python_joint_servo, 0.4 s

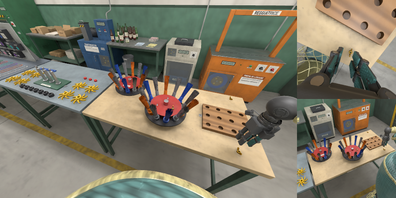R joints 137 74 41 132 97 80 45, 526 -364 114, 0 1 -100, 12 -99 -1, 30. Torso joints 623. Base. Camera 131 22 629, 72 21 -67, 28 -96 0
arm.servo_j([2.391, 1.292, 0.720, 2.296, 1.696, 1.391, 0.782])
arm.gripper.move(0.030)
torso.move(0.623)
base.move(0.000, 0.000, 0.000)

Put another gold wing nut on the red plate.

arm.servo_j([2.328, 1.338, 0.649, 2.296, 1.572, 1.328, 0.737])
